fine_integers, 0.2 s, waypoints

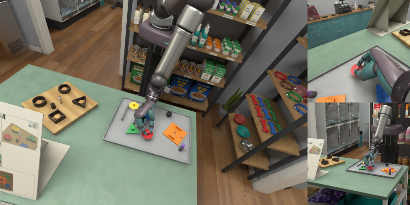R 617 204 47, 41 53 -74, 79 -61 0, 3, tips 15 33 124, 16 58 125, 6 44 68, -9 40 60, -21 40 55. Base. Camera 997 253 633, -69 -11 -72, -36 91 21
61732,20392,4732,-23955,-11794,-9247,282,1510,3304,12388,1602,5760,12532,621,4411,6835,-945,3986,6031,-2110,3990,5458,0,0,0

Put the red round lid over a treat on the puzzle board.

62370,16850,7045,-24518,-11025,-9443,0,1612,4366,12062,1735,4731,12201,621,4411,6535,-945,4086,5731,-2110,4090,5258,3,7,-1
